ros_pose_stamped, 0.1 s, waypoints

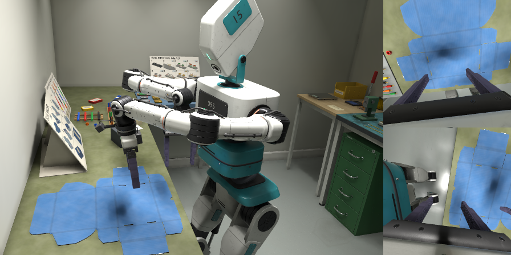R 268 -6 962, 1 5 -100, 98 -22 0, 90. L 465 24 964, -13 3 -99, -22 -98 0, 120. Base. Camera 819 1014 1564, -47 -80 -36, -87 48 6
right_pose: {position: {x: 0.2679, y: -0.0062, z: 0.9623}, orientation: {x: -0.780, y: -0.625, z: -0.022, w: 0.016}}
right_gripper: {position: 0.0900}
left_pose: {position: {x: 0.4650, y: 0.0239, z: 0.9637}, orientation: {x: -0.992, y: 0.110, z: 0.065, w: 0.010}}
left_gripper: {position: 0.1200}
base: {forward: 0.0000, left: 0.0000, turn_left: 0.000}

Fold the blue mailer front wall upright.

right_pose: {position: {x: 0.2679, y: -0.0062, z: 0.9583}, orientation: {x: -0.781, y: -0.624, z: -0.022, w: 0.016}}
right_gripper: {position: 0.0500}
left_pose: {position: {x: 0.4656, y: 0.0231, z: 0.9567}, orientation: {x: -0.992, y: 0.111, z: 0.060, w: 0.007}}
base: {forward: 0.0000, left: 0.0000, turn_left: -0.001}
